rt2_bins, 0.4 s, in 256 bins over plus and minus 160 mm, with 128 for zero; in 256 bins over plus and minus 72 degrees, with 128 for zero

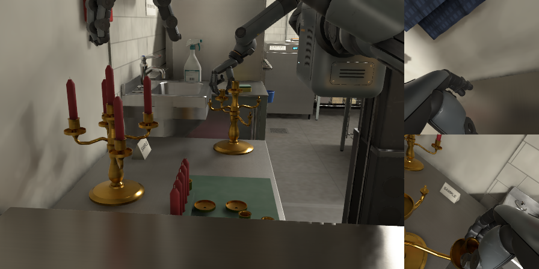R 362 -455 1004, -3 15 -99, 98 20 0, 20, tips 17 28 123, 25 65 125, 6 65 124, -13 42 56. L 461 490 1261, 0 0 -100, -82 -58 0, 96, tips 17 13 122, 29 -106 123, 6 -107 125, -18 -107 121. Base. Camera 321 1035 1280, 8 -95 -30, -100 -8 1

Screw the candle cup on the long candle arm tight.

0 128 128 128 128 129 126 240 128 121 130 129 131 129 128 130 129 128 129 128 128 128 128 128 128 128 0 128 128 128 128 128 128 128 128 128 128 128 128 128 128 128
